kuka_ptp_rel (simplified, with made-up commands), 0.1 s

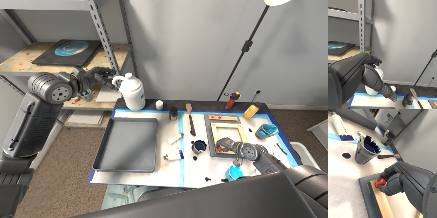R joints -38 40 11 106 60 -37 -32, 301 -369 62, 1 -1 -100, 93 37 1, 2, tips 7 34 102, 20 49 104, 5 47 106, -9 36 47, -18 35 43. L joints 35 40 -24 120 51 -63 68, 535 114 438, 16 -76 -63, -99 -12 -11, 81, tips 13 10 103, 18 -89 104, 3 -89 105, -11 -90 102, -24 -88 86. Torso joints 851. Base. Head -10 53. Camera 117 -6 754, 60 -11 -79, -18 -98 0

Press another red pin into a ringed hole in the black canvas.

R: PTP_REL {A1 -0.23, A2 0.07, A3 0.28, A4 0.46, A5 -0.15, A6 -0.21, A7 0.34}
R: GRIP(3.3)
R: SET_thumb({thumb_x -1.0, thumb_y -1.0, thumb_z 0.0})
R: SET_index({index_x 0.1, index_y 1.1, index_z 0.0})
R: SET_middle({middle_x 0.0, middle_y 1.6, middle_z 0.1})
L: PTP_REL {A1 -0.07, A2 0.07, A3 0.07, A4 0.11, A5 0.03, A6 0.01, A7 0.03}
